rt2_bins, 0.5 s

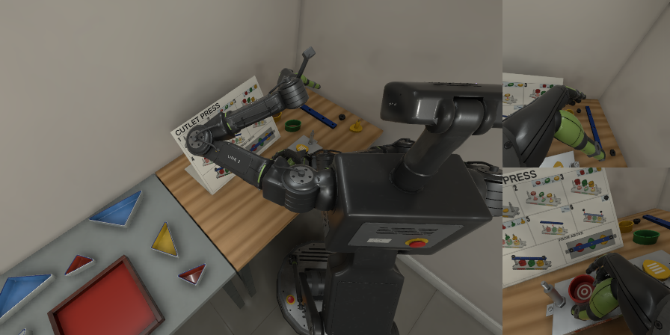R 304 278 48, -18 70 -69, 97 25 0, 46, tips 15 5 124, 15 88 126, 6 44 73, -10 40 63, -22 40 57. L 453 191 356, 60 -60 -53, -69 -73 4, 96, tips 15 12 123, 21 -106 124, 4 -106 125, -13 -107 122, -28 -104 102. Base. Camera -287 291 886, 58 8 -81, 6 -100 -6

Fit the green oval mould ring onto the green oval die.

0 170 113 169 128 128 138 133 128 128 128 128 128 128 128 128 128 128 128 130 128 128 130 128 128 128 128 128 128 0 128 128 128 128 128 128 128 128 128 128 128 128 128 128 128 128 128 128
